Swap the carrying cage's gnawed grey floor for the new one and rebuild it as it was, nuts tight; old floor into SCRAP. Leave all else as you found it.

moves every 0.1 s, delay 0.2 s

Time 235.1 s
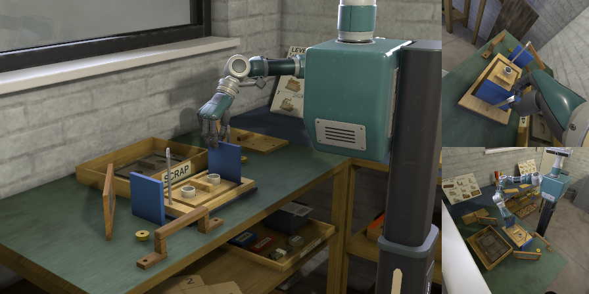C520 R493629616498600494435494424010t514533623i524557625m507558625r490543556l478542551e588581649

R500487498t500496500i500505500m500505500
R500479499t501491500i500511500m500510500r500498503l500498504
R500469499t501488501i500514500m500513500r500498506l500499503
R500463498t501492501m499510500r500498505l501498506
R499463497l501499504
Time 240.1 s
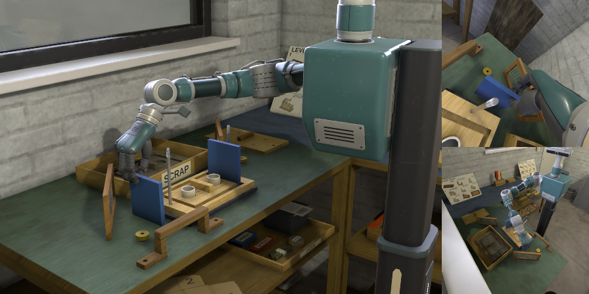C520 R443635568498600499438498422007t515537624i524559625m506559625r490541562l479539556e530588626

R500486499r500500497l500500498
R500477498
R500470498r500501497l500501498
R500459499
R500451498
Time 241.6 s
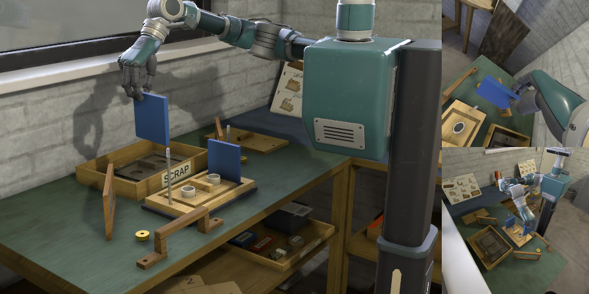C520 R453583574498600499438498422007t515537624i524559625m505558625r490543556l478542551e533561634

R517543508
R506551500
R500554497
R500553498e507525501
R501547500e506521500
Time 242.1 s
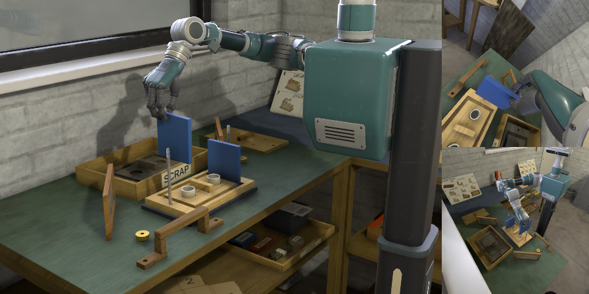C520 R461601579498600499438498421007t515537624i524559625m505558625r490543556l478542551e543570640

R502540500e504517499
R501531499
R500522498t502526488
R500511498
hold
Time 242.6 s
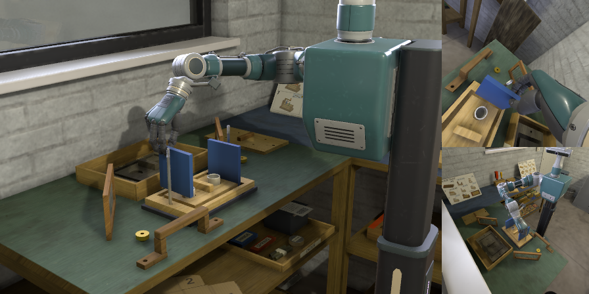C520 R461623579498600499438498422007t515537624i524559625m505558625r490543556l478542551e546582640

hold
hold
R501500499499499500500
R501503499498499499500
R502505499497499499500
R501505499497499499500
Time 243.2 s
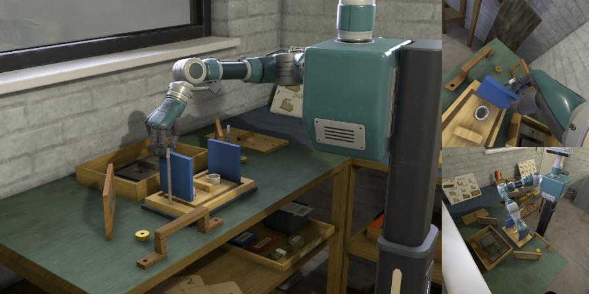C520 R462624579498600498439497421007t515537624i524559625m505558625r490543556l478542551e547583640

R501504499
R501504498
R501504498
R500505498
R500506499
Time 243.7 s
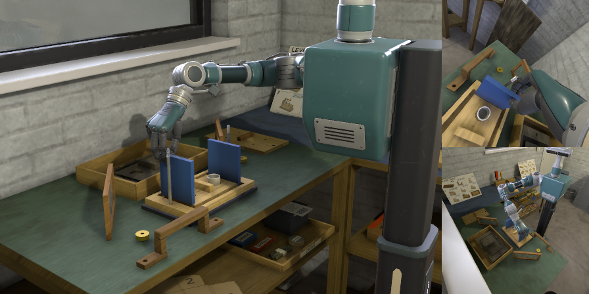C520 R462627579499600495439495421007t515537624i524559625m505558625r490543556l478542551e547585639

R501506499
R501505499
R501503498
R500501498
hold
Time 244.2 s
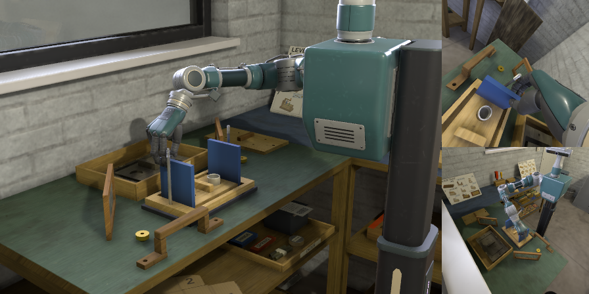C520 R462630579499600495439495421007t515537624i524559625m505558625r490543556l478542551e547586639

hold
Rt501516494i498491497m500491496
Rt500503499i500498499m500498499
R500499499t500499500i500501500m500501500
R500498499t500499500i500502500m500502500
R500497499t500499500i500502500m500502500
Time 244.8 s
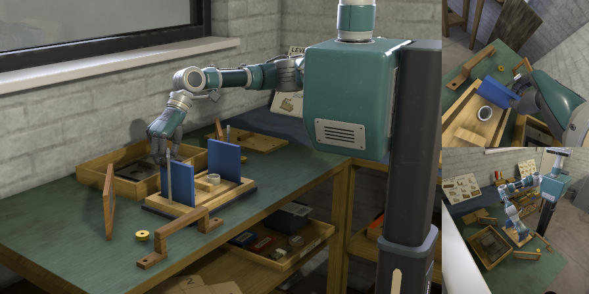C520 R462630579499600495439495421009t515535624i524559625m505559625r490543556l478542551e547586639

R501494498t500498500i500502500m500502500
R501488498t500491500i500507500m500507500r500499502l500499502
R501480498t500486500i500513500m500512500r500499504l501497503
R500470498i500510500m501511500r500497505l501498505
R500462498r500499506l500499503
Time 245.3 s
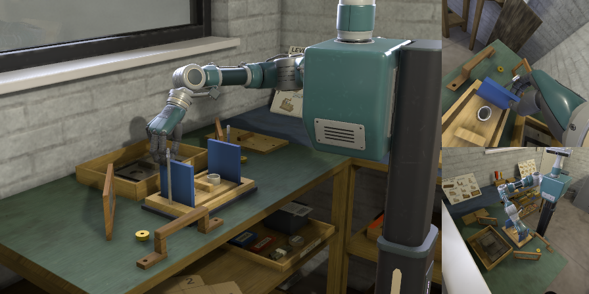C520 R462627579499600495439495421017t515532624i524564625m505563625r490542556l478541552e547585639

R501463499l500500502e496481502
R501469501r500501503l500500502e499483503
R503481507501502500500r500500502
R506492515501505500500r500500502l501500502
R510501527500508500500l501500502
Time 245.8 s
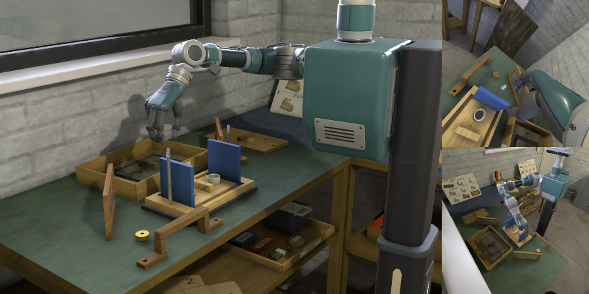C520 R462610579499600495439495421039t514520624i524574625m506574625r490541564l478539557e546576641

R514504537500510500500
R517506545500512500500l500500501
R518506549501514500500
R519507551501514499500e539498511
R519508552501514499500e539496509
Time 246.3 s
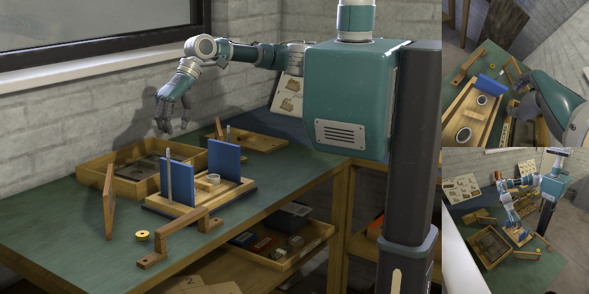C520 R468611597498600496427496432039t514520624i524574625m506574625r490541566l479539559e562577647

R518507552501514500500
R519507552501515500500
R519507552501515500500
R519507552501514499500
R518507552501514499500
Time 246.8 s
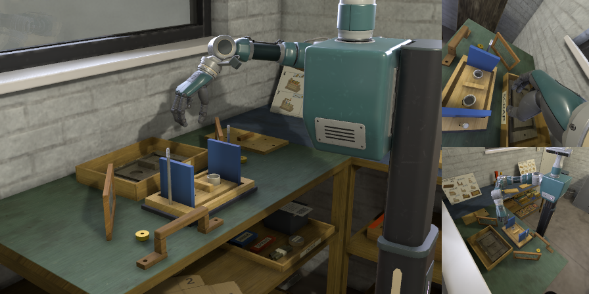C520 R477614622498600497413497450039t514520624i524574625m506574625r490541566l479539559e578576650

R518507551501514500500
R519506552501515500500e522494500
R519506551501514500500
R518505547501513500500
R515506541501512500500
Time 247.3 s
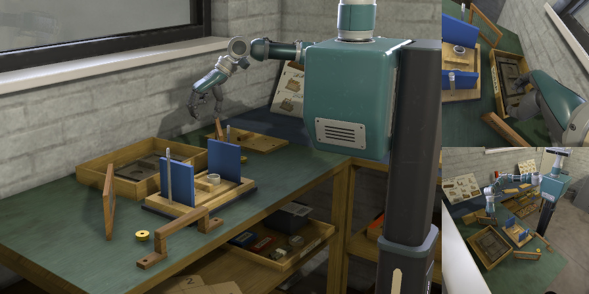C520 R486618649498600498403498474039t514520624i524574625m506574625r490541566l479539559e591575650

R511504530501510500500
R508504520501507500500
R505507511
R503511506
R501509502
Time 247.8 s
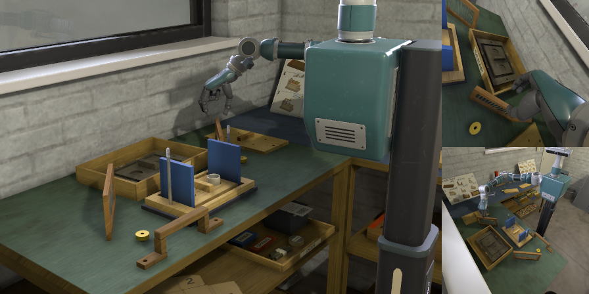C520 R493621670498600500400498494039t514520624i524574625m506574625r490541566l479539559e597575649

hold
hold
hold
hold
R502509498500500499500t501502500i500498500m500498500
R502518498t501504500i500496500m500495500
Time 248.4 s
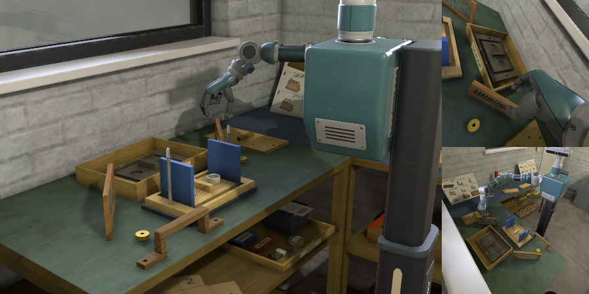C520 R494624671498600500400498494039t514520624i524574625m506574625r490541566l479539559e597575649

R502524498500499499500
R501521499t500504500i500496500m500495500
R501513499t500503500i500497500
Rt500499500i500501500m500499500
R500499498t500507499i500497500m500496499r500500499l500500499
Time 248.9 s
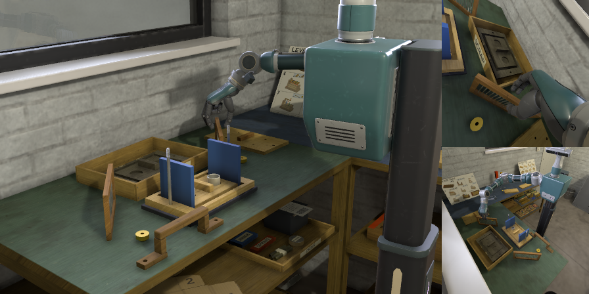C520 R494634671499600500400499493028t515525624i524568625m506568625r490541566l479539559e596578649

Rt500501500i500499500m500499500r500499500l501500500
Rt500504500m500498500
Rt500499501i500499501r500500501l500500501
R500500498t500503500i500496500m500496500
Rt500504500i500495500m500496500
Ri500494500m500496500
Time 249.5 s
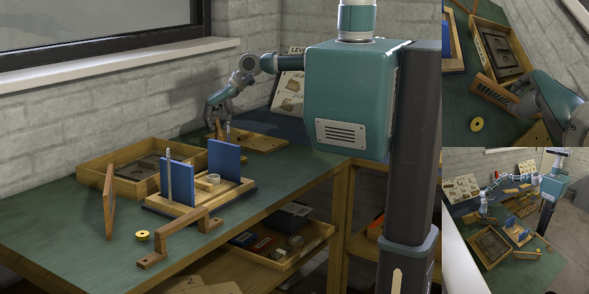C520 R494634671499600500400499493022t515528624i524566626m506564625r490540566l478539560e596578649

Rt500504500i500495500m500496500
Rt500503500i500495500m500496500
Rt500503500i500495500m500496500
Rt500501500i500499500m500499500
Rt501511497i499495498m500496498r500500498l501500498
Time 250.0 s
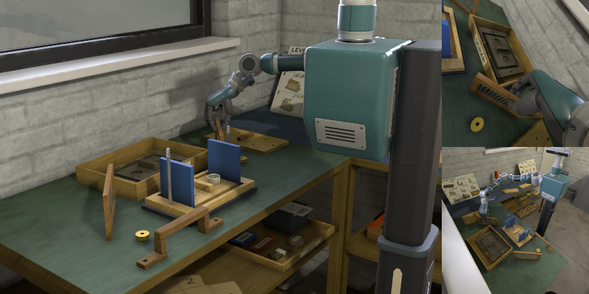C520 R494634671499600500400499493010t515533624i524558626m506558625r490540567l478539560e596578649

Rt502520493i498491496m500492496r500500497
Rt502525490i498488495m499490495r500500497l501500497
Rt502523490r500500497
Rt502524490i497487495m499488494r500500497l501500497
Rr500500497
Rr500500497l500501498
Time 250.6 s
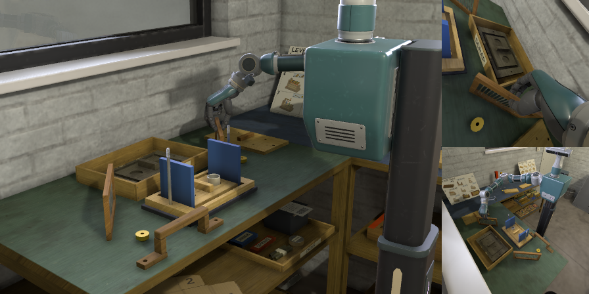C520 R494634671499600500400499493007t515535624i524557625m506557625r490540562l479539556e596578649

Rr500500497l500500498
hold
Rr500501497l500501498
hold
hold
R500493499
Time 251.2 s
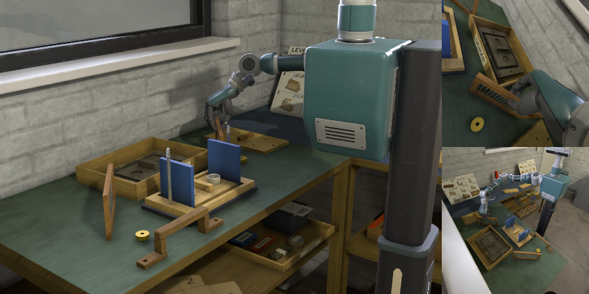C520 R494634671499600500400499493007t515535624i523557625m506557625r490540558l479540552e596578649

R500486498r499501499l500501499
R499476496
R499469493e502489501
R495464486r500502499
R492464477500502500500
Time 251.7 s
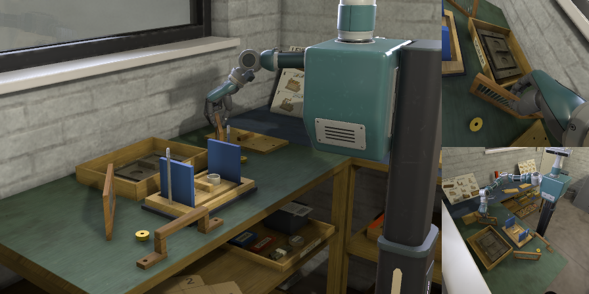C520 R494628670499600500400499493007t515535624i523557625m506557625r490542556l478541551e597576649

R488472468500509500500
R486481463500516500500
R483491455500519500500
R481496450500518500500
R479499446499517500500
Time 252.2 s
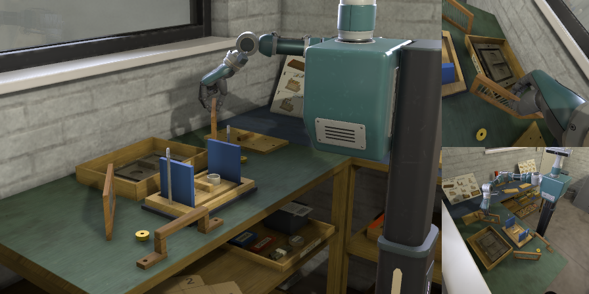C520 R489615657499600500400499508007t515535624i523557625m506557625r490543556l478541551e594572650

R479499446499517500500e468501501
R480499446499517500500
R480499447500517500500
R480500447500517500500
R481500448500517500500
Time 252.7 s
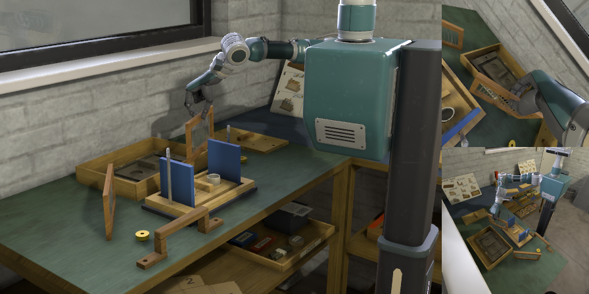C520 R478614631499600500407499537007t515535624i523557625m506557625r490543556l478541551e577574650

R484500455499517500500
R487502464499515500500e459503487
R490509473500510500500e470504489
R493517479e479508490
R497521487500501499500e491512494
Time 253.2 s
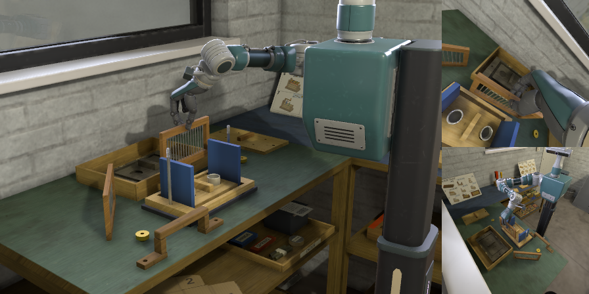C520 R470615610499600499420500560007t515535624i523557625m506557625r490543556l478541551e557577645

R499518494e497508497
R500511498
hold
hold
hold
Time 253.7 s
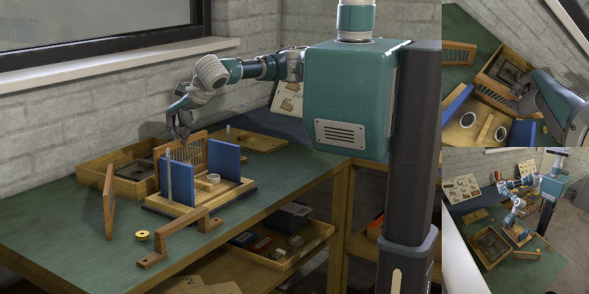C520 R468624605500600499422501563007t515535624i523557625m506557625r490543556l478541551e552580643

R501500497500500501500
R502501495501500502500
R503502494
R504501494
R505501494
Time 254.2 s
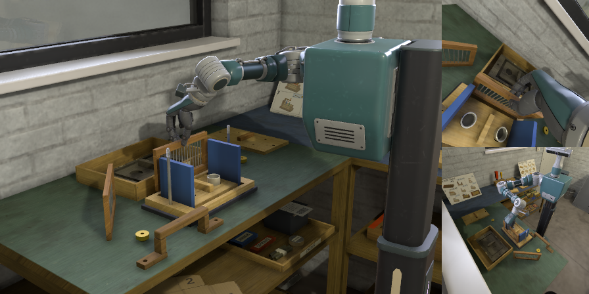C520 R469624604499600500422499563007t515535624i523557625m506557625r490543556l478541551e552581643

R504502496
R501502498
R499502499
R499503499
R500504499
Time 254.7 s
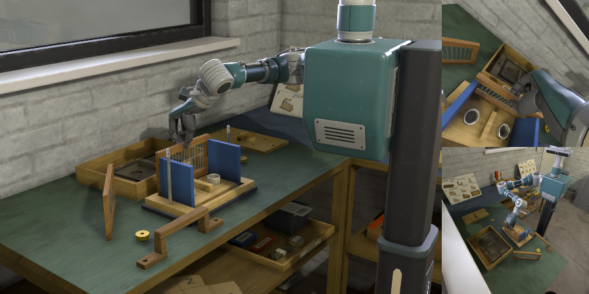C520 R470625603499600500422499563007t515535624i523557625m506557625r490543556l478541551e552582642

R501505499
R501505499
R501506498
R500504498
R500502498
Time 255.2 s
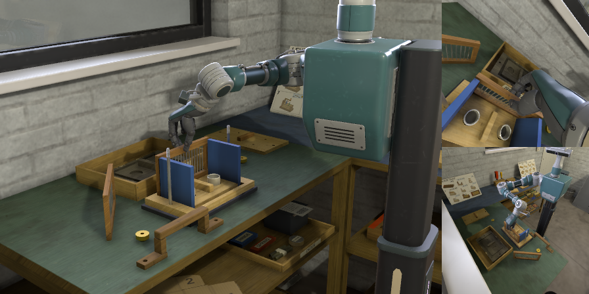C520 R470628603498600500422499563007t515535624i523557625m506557625r490543556l478541551e552583642

hold
hold
R500499499
hold
hold
hold
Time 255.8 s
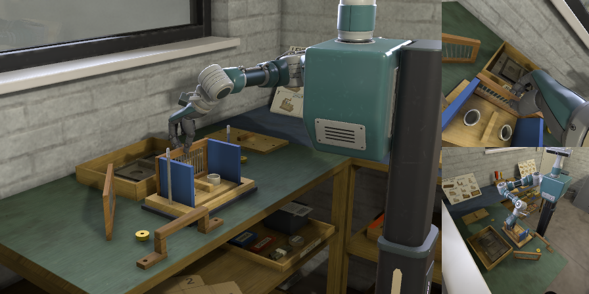C520 R470629603498600500422499563007t515535624i523557625m506557625r490543556l478541551e552584642

Rt503522492i498488496m499489495
R501500498t501511497i499494498m500494498
R501501498t500500499i500500499m501500500
Rt500499500i500501500m500501500
Rt500499500i500502500m500502500
Rt500499500i500502500m499502500
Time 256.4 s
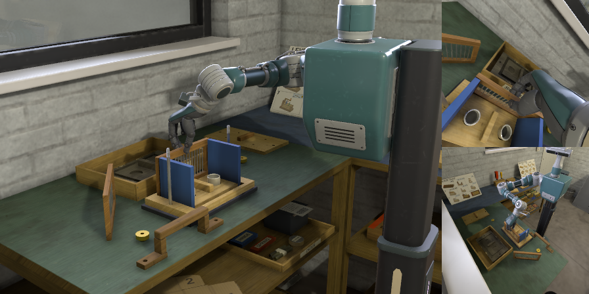C520 R470629603498600500422499563010t515534624i523558625m507558625r490543556l478541551e552584642

Rt500498500i500503500m500503500
Rt500492500i500509500m500509500r500499502l501498502
Rt500488500i500513500m500513500r500498506l501498505
Rm500511500r500498504l501498505
Rr500497504l500499503
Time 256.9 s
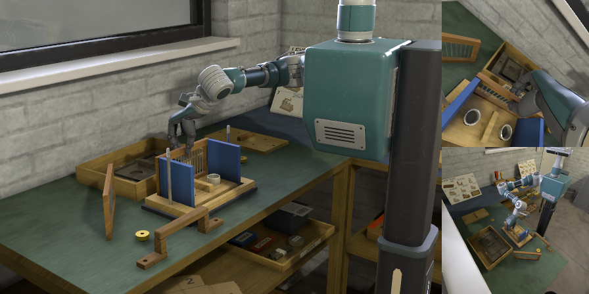C520 R470629603499600500422499563027t515526624i523568625m506568625r490542558l479540553e552584642

Rr500498504l500500502
Rl500500502
hold
R500498499r500501502l500500502
R500497499
R500496499
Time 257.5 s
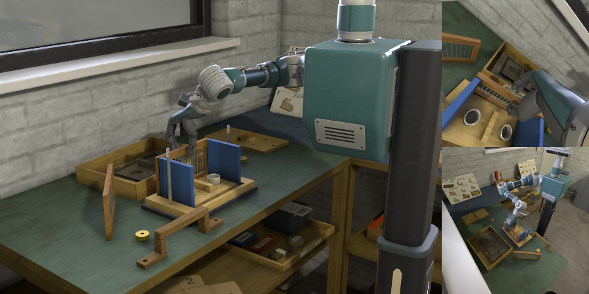C520 R470629603499600500422499563038t515520624i523573625m506574625r490539564l478539558e552584642

R501491498
R501484498
R499481497500499501500
R495482494500497501500
R489488487500494500500
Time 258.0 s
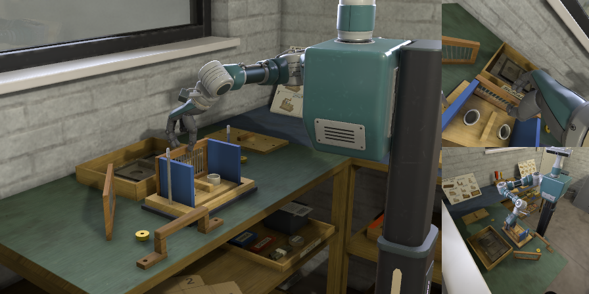C520 R470624603498600500422499563039t515520624i523573625m506574625r490540566l478539559e552582643

R481495480500490500500
R472499472501485500500e477497489
R466500466501481500500e472497485
R462500462501479500500e470499482
R461502461500479500500e469500479
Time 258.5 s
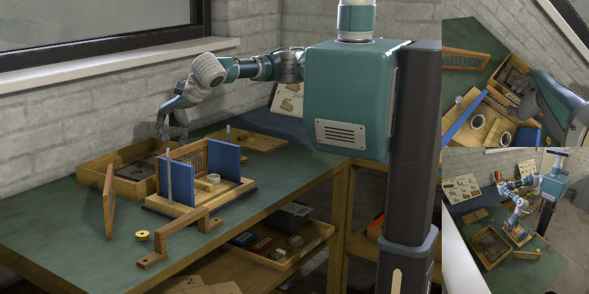C520 R460620594498600500413498548039t515520624i523573625m506574625r490540566l478539559e542580638

R460501460500479500500
R460501460500478501500
R461500461500478501500
R463501464500480501500
R468500469500483501500
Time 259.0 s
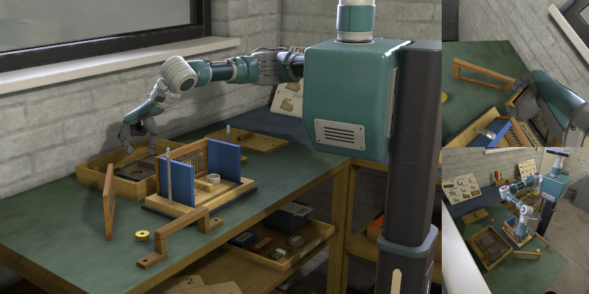C520 R440621574499600500401499512039t515520624i523573625m506574625r490540566l478539559e526580626

R476501476500485501500e482496480
R485504484500490501500e488498486
R491510491
R496511494500499500500
hold
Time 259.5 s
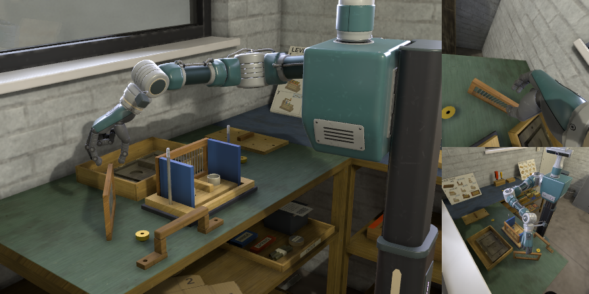C520 R427622562498600500401498487039t515520624i523573625m506574625r490540566l478539559e518579616

hold
hold
hold
R501502499
R500510500t500504500i500495500m500495500
R500518500
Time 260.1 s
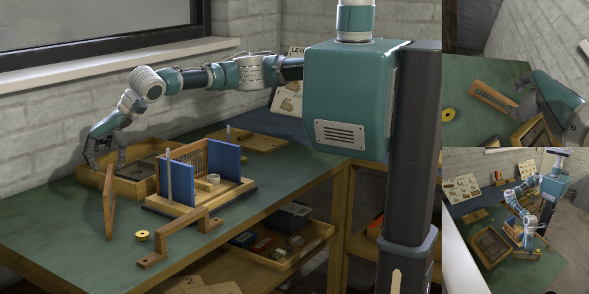C520 R426625562498600500401498487039t515520624i523573625m506574625r490540566l478539559e517580616

R500522500t500504500i500495500m500495500
R501520499t500503500m500497500
R501512499t500501500m500499500
R501504499t501509498i500495499m500495498r500500499l501500499
Rt500499500i501500500m500499500r500500501l501500501
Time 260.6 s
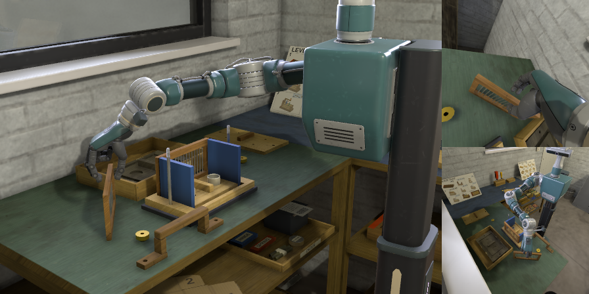C520 R426633562498600500401498487028t515525624i523568625m506568625r490540566l478539559e518585615

Rt500508499i500496499m500496499r500500499l500500499
Rt499498501i500502500m500502501r500500501l500500501
Rt500498501
R500500499t500500501i500498501m500497501
R500501499t500504500
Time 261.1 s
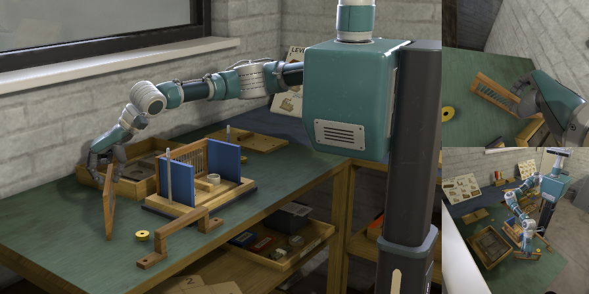C520 R426634562498600500401498487023t515529624i523566625m506566625r490540566l479539559e518585615

Rt500505500i500496500m500495500
Rt500504500i500494500m500495500
R501500498t500504500m500495500
Rt500504500i500495500m500495500
Rt500501500i500499500m500499500
